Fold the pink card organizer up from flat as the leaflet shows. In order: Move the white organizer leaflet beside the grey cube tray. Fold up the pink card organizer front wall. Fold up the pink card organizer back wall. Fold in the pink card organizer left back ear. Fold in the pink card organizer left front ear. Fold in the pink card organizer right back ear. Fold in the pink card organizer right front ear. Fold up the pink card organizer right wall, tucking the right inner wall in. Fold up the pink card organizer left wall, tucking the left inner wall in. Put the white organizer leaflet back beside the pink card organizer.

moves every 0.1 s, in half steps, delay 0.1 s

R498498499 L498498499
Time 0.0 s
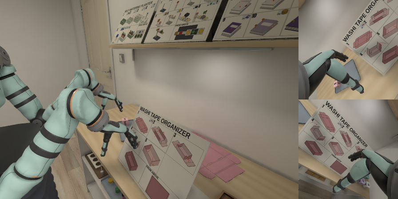C519 R473574357500600500590500544081t513490603i518589604m503590605e407579316 L451573431500600500410500456081t513510603i518411604m503410605e372575418

R499496504500498500500
R500494515500488496500
R502492538499470491500e536498480 L498496499
R502490559497450490500e560494468
R499492573494432489500e580484461
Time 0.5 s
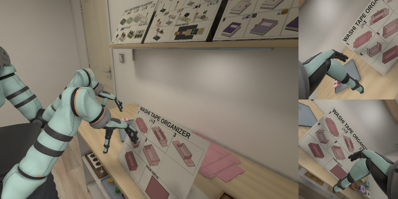C519 R473574363504600499581497558081t513490603i518589604m503590605e411578314 L451573431500600500410500456081t513510603i518411604m503410605e372575418

R492500574492420488500e598472449
R487512564488414493500e613458440
R491524539483414500500e623438435
R504530506480420507500e625414430
R525528471480432513500e620394426
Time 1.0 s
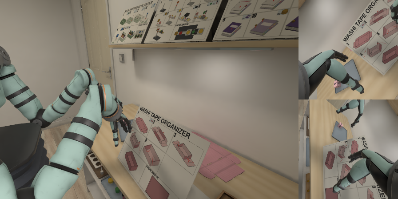C519 R472577379513599492519505598081t513490603i518589604m503590605e438569301 L451573431500600500410500456081t513510603i518411604m503410605e372575418

R550516440480450518500e608374425
R575494416485472522500e588362426
R595466403494492521500e565356425
R608442397504510517500e540360428
R615422397511522509500e519368432
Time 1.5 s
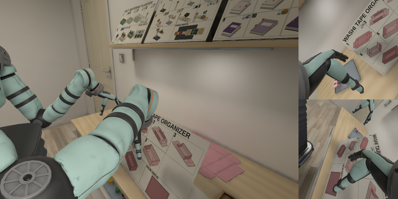C519 R491577359501598482487518598081t513490603i518589604m503590605e464535281 L451573431500600500410500456081t513510603i518411604m503410605e372575418

R608410403516528502500e503386443
R595410413518530499500e492408451
R577418427517528496500e487428462
R554438446513522494500e487452473
R531460467507512494500e490472483
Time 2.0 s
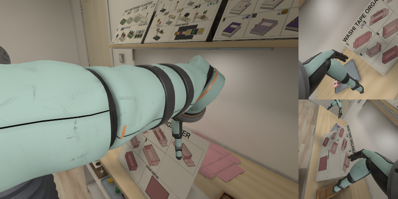C519 R515557337498600497510504599081t513490603i518589604m503590605e465506265 L451573431500600500410500456081t513510603i518411604m503410605e372575418

R510482487
R499494497500502500500
R497496503
hold
hold
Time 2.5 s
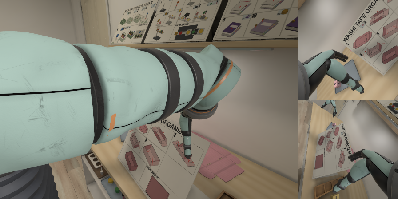C519 R520552333499600500516500599081t513490603i518589604m503590605e464502263 L451573431500600500410500456081t513510603i518411604m503410605e372575418

hold
R495496502
R493494501
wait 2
R497496501
L501496496501502498500
L517486479498508495500e513492512
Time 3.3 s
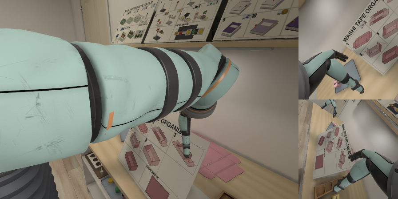C519 R519552333499600500516500599081t513490603i518589604m503590605e464502263 L451573431500600500410500456081t513510603i518411604m503410605e372575418

L542468450496518490500e530482523
L561452417494528487500e550468535
L570444386493538486500e567454547
L566444363491544490500e578438553
L551452357490546498500e586418558
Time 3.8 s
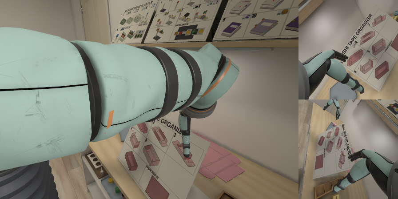C519 R519552333499600500516500599081t513490603i518589604m503590605e464502263 L464564413508600496403507475081t513510603i518411604m503410605e382568425

L530466366493542508500e588398559
L511484392498532516500e585382556
L502498430501516524500e577368550
L504504474503500529500e563360541
L507500514506486528500e550360531
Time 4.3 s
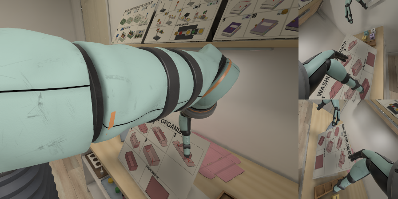C519 R520552333499600500516500599081t513490603i518589604m503590605e464502263 L472559381495600493400496506081t513510603i518411604m503410605e406540439

L514490540506474522500e534366522
L519478555506468517500e519378516
L520468558504466512500e510396508
L517468550502470505500e506422502
L512472535502480501500e503448499
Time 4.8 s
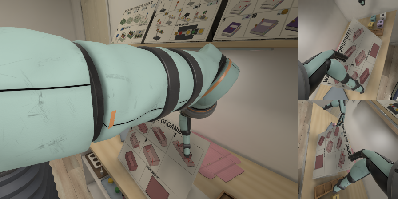C519 R520552333499600500516500599081t513490603i518589604m503590605e463502263 L476557389478597495404477485081t513510603i518411604m503410605e414505445

L503484519500490500500e500478500
L500492506500496500500e501496498
Le501500496
hold
hold
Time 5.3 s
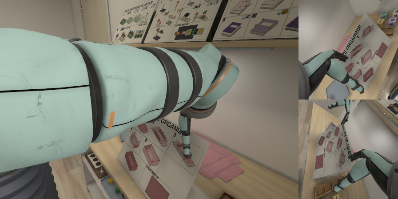C519 R519552333499600500516500599081t513490603i518589604m503590605e463502263 L478553395477597493407476472081t513510603i518411604m503410605e414498446

hold
hold
L495496502
L493494501
hold
hold
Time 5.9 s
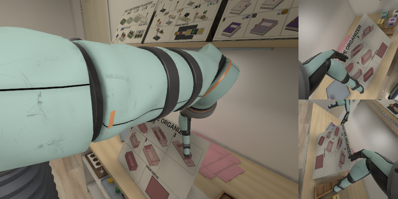C519 R520552333499600500516500599081t513490603i518589604m503590605e463502263 L478553395477597493407476472081t513510603i518411604m503410605e414498446

hold
B504497502
B513490506
B524481510
B534474514
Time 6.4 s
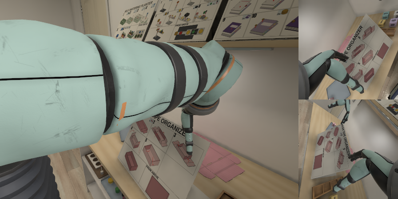C519 R523550334500600500514500599081t513490603i518589604m503590605e467502263 L480552396478597493407477471081t513510603i518411604m503410605e416498445

B542468518
B546465520
B547464520
B544466519
B539470517
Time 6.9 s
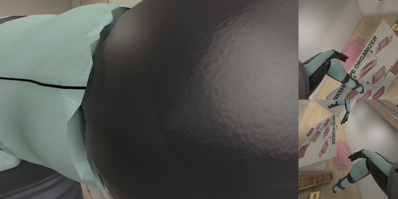C519 R556552340499600500508500600081t513490603i518589604m503590605e501502265 L509553398477597491410475464081t513510603i518411604m503410605e438498444

B531476513
B520484508
B509493504
hold
hold
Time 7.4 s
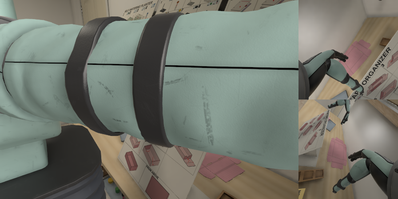C519 R570552344499600500504500600081t513490603i518589604m503590605e522501267 L522553401478597490411476461081t513510603i518411604m503410605e451497444

hold
hold
R506504501500500500500
hold
R497496501
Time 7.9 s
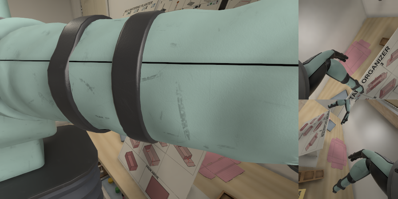C519 R569552344500600500504500600081t513490603i518589604m503590605e522502267 L521552401478597490411476461081t513510603i518411604m503410605e451498443

hold
hold
L485520494t500498501i500502501m500502500
L479546488t500495501i500505501m500505500
L476554489t500496501m500505500
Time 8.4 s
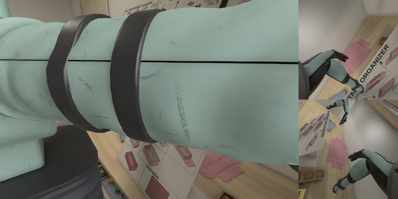C519 R569551344500600500504500600081t513490603i518589604m503590605e522502267 L520554400478597490411476461081t513510603i518411604m503411605e451499444

L478550490t500494500i500505500m500505500
L480540491t500494500i500505500m500505500
L481528492i500505500m500505500
L483522493t500495500i500505500m500505500
L484520491t500494500i500505500m500505500
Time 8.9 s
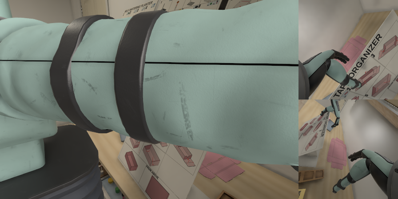C519 R569552344500600500504500600081t513490603i518589604m503590605e522502267 L515568397478597490411476461068t513501604i518421605m504420605e450506445

L484522491t500494500i500505500m500505500
L486522492t500494500i500505500m500505500
Lt500495500i500505500m500505500
L496500500t500495500i500505500m500505500
Lt500495500i500505500m500505500
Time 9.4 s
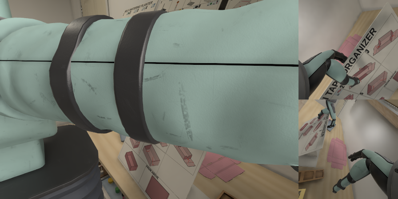C519 R569552344500600500504500600081t513490603i518589604m503590605e522502267 L512573395478597490411476461053t513493604i518428605m504427605e450509444

Lt500495500i500505500m500505500
Lt500496500i500505500m500505500
Lt500496500i500505500m500505500
Lt500496500i500505500m500505500
Lt500496500i500505500m500505500
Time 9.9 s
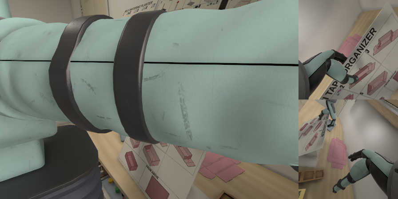C519 R569552344500600500504500600081t513490603i518589604m503590605e522502267 L512573395478597490411476461037t513486604i517437605m504435605e450509444

Lt500496500i500505500m500505500
Lt500496500i500505500m500505500
Lt500496500i500505500m500505500
Lt500496500i500505500m500505500
Lt500496500i500505500m500505500
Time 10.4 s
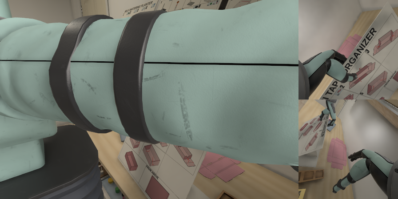C519 R569552344500600500504500600081t513490603i518589604m503590605e522502267 L512573395478597490411476461024t513480604i517444605m504443605e450509444

Lt500496500i500505500m500505500
Lt500496500i500505500m500505500
Lt500496500i500501500m500505500
Lt499495500m500505500
Lt499495500m500505500
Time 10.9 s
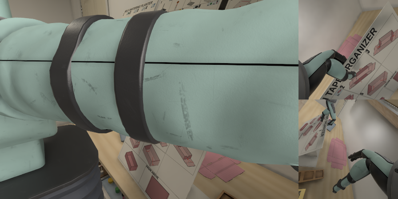C519 R569552344500600500504500600081t513490603i518589604m503590605e522502267 L512573395478597490411476461012t513474605i518449606m504450605e450509444

Lt500495500m500501500
Lt500495500
Lt500495500
Lt500495500m500500499
Li500502499m500502499
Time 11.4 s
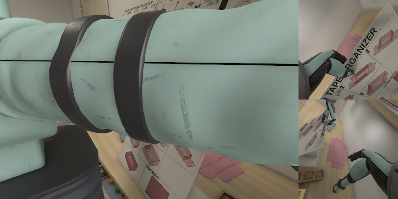C519 R569552344500600500504500600081t513490603i518589604m503590605e522502267 L512573395478597490411476461005t513467605i517449606m504451606e450509444

Lt501491496i500508497m500505498
Lt503479489i499516494m500509496
Lt504470481i499522490m500512494
L494494499i499521490m501512494
L479484488t504472482i500522489m501512494
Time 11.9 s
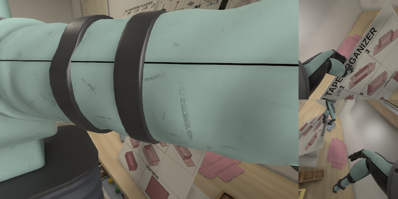C519 R569552344500600500504500600081t513490603i518589604m503590605e522502267 L512573395478597490411476461000t513462603i517452605m502454605e450509444

L462474477t504471481i499522488m501513493
L452470471t504470480i499524487
L450466470t505469479m503513493
L455458473
L462452477t504468478
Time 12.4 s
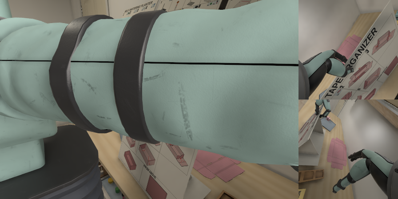C519 R569552344500600500504500600081t513490603i518589604m503590605e522502267 L502566389479597490411477461000t514462603i518453605m501455604e449504446

L475438484
L486432492
L493454496
L496480500
hold
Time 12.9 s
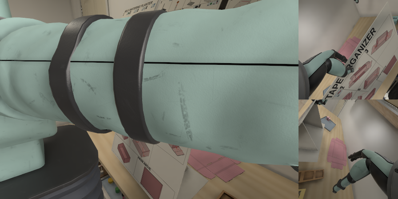C519 R569552344500600500504500600081t513490603i518589604m503590605e522502267 L497554385478597490411476461000t514463603i518453605m501456604e449493445

hold
hold
L497496501
hold
L499496502t502468478m503512493
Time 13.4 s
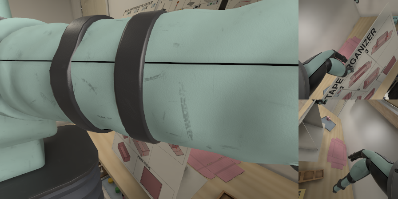C519 R569552344500600500504500600081t513490603i518589604m503590605e522502267 L498554386478597490411476461000t514463603i518453605m501456604e449492445

hold
L497496501
Lm499511494
hold
L489484512500496500500
